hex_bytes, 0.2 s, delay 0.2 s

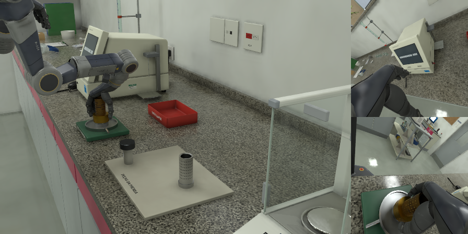R -289 481 1345, -1 100 0, -93 -1 36, 64, tips 15 7 124, 21 86 125, 4 86 125, -12 86 122, -28 89 109. L -561 180 1547, 0 100 0, -48 0 -88, 96, tips 15 12 123, 21 -106 124, 4 -106 125, -13 -107 122, -28 -104 102. Base. Camera 550, 0 35 94, 100 1 0

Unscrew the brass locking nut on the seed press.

7FC7F280680180BD2B56C800800800800800800800800800800800800800800800800800800800800800000800800800800800800800800800800800800800800800800800800
